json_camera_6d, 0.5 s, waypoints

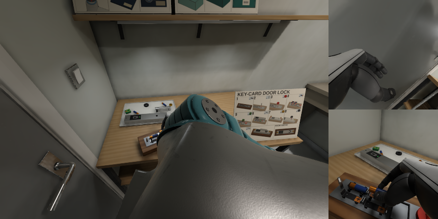R -2 115 630, -52 78 35, -43 -59 68, 2, tips 16 34 124, 16 58 125, 7 45 63. L -121 675 143, -10 -50 86, 99 -6 8, 38, tips 15 -20 124, 21 -74 125, 4 -74 125. Base. Head -76 40. Camera 1396, 0 -76 -65
{"right": {"position": [-0.002, 0.115, 0.630], "rotation": [-0.742, -0.203, -0.639, -0.427, -0.591, 0.684], "gripper": 0.002, "thumb": [0.016, 0.034, 0.124], "index": [0.016, 0.058, 0.125], "middle": [0.007, 0.045, 0.063]}, "left": {"position": [-0.121, 0.675, 0.143], "rotation": [-0.012, -0.863, -0.505, 0.995, -0.063, 0.082], "gripper": 0.038, "thumb": [0.015, -0.020, 0.124], "index": [0.021, -0.074, 0.125], "middle": [0.004, -0.074, 0.125]}, "base": [0.000, 0.000, 0.000], "head": [-1.321, 0.707]}

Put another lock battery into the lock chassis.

{"right": {"position": [-0.002, 0.118, 0.634], "rotation": [-0.733, -0.232, -0.639, -0.417, -0.589, 0.692], "gripper": 0.000, "thumb": [0.017, 0.040, 0.123], "index": [0.017, 0.053, 0.124], "middle": [0.007, 0.045, 0.066]}, "left": {"position": [-0.121, 0.675, 0.143], "rotation": [-0.012, -0.863, -0.505, 0.995, -0.062, 0.082], "gripper": 0.039, "thumb": [0.015, -0.019, 0.124], "index": [0.021, -0.074, 0.125], "middle": [0.004, -0.074, 0.125]}, "base": [0.000, 0.000, 0.000], "head": [-1.320, 0.707]}
